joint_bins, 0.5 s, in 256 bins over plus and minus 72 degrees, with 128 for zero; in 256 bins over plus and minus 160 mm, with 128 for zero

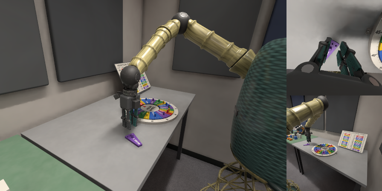R joints 121 9 54 106 -63 -56 96, 634 117 63, 0 0 -100, -30 -95 0, 28. Torso joints 560. Camera 353 645 417, 36 -87 -33, -92 -40 5

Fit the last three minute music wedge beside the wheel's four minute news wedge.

128 126 127 128 128 129 131 64 128
